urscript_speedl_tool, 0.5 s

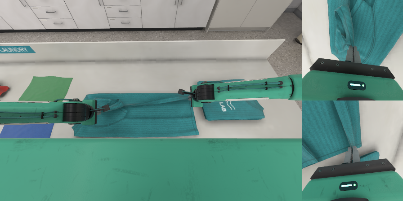R 233 640 382, 0 91 42, -1 -42 91, 4. L -277 607 276, -1 91 42, 1 42 -91, 2. Base. Head 0 60. Camera 1490, 0 87 50, 100 0 0

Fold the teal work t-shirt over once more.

speedl(in_tool([0.000, -0.028, 0.016, -0.10, 0.00, 0.00]), a=5) # right
rq_move(255) # right
speedl(in_tool([0.001, 0.082, 0.045, 0.09, 0.00, 0.00]), a=5) # left
rq_move(255) # left
set_base([0.000, 0.000, 0.000])
set_head([0.00, 0.00])
